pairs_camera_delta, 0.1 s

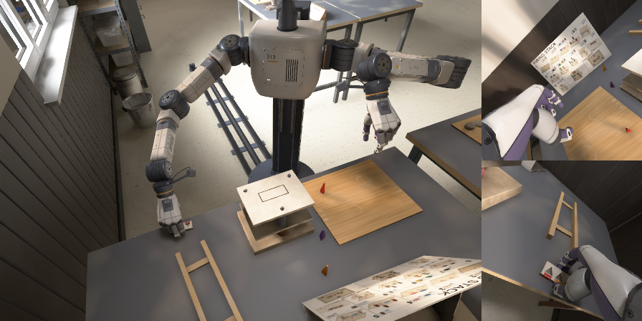R -218 239 1003, 8 70 71, 25 68 -69, 25, tips 15 27 124, 24 67 125, 6 67 124, -10 40 61, -21 39 55. L 400 -51 849, 8 70 71, -22 -68 70, 28, tips 15 -17 124, 15 -77 125, 6 -44 75, -10 -40 67, -21 -39 59. Base. Camera 878, -8 -70 -71

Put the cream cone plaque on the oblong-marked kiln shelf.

R: position x=+0 y=+0 z=+0 grip=-14 thumb thumb_x=+2 thumb_y=+19 thumb_z=-6 index index_x=-1 index_y=-11 index_z=-3 middle middle_x=+0 middle_y=-9 middle_z=-3 ring ring_x=+0 ring_y=+0 ring_z=-2 little little_x=+0 little_y=+0 little_z=-2 | L: position x=+0 y=+0 z=+0 thumb thumb_x=+0 thumb_y=+0 thumb_z=+0 index index_x=+0 index_y=+0 index_z=+1 middle middle_x=+0 middle_y=+0 middle_z=+0 ring ring_x=+0 ring_y=+0 ring_z=+0 little little_x=+0 little_y=+0 little_z=-1 | base forward=+0 left=+0 turn_left=+0.0
